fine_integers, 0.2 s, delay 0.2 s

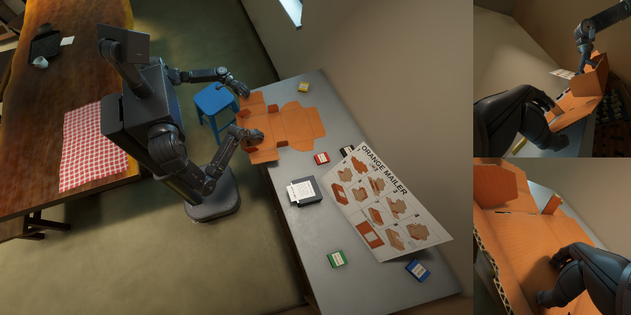R 425 -34 15, 0 0 -100, 97 25 0, 51, tips 13 8 104, 18 71 105, 3 71 105, -10 71 102, -23 73 92. L 448 243 55, 35 -57 -75, -38 64 -66, 51, tips 13 -7 104, 17 -70 105, 4 -71 105, -10 -71 102, -23 -73 92. Base. Camera 305 -661 1119, -1 45 -89, 95 -27 -14
42509,-3400,1474,19224,24841,-50,5085,1260,755,10389,1783,7089,10513,322,7109,10493,-1044,7083,10223,-2259,7282,9212,44829,24326,5481,-7402,26672,-10132,5136,1255,-659,10415,1723,-7006,10543,368,-7105,10502,-1044,-7122,10220,-2262,-7275,9215,0,0,0

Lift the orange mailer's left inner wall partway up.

42398,-3466,632,19317,25008,-343,5404,1259,847,10487,1783,7024,10520,422,7809,10694,-1046,7139,10220,-2309,7341,9168,44142,19296,11674,-4921,28787,-8691,4711,1115,-1114,10512,1720,-7005,10544,370,-7106,10499,-1043,-7187,10220,-2254,-7275,9215,20,-3,1
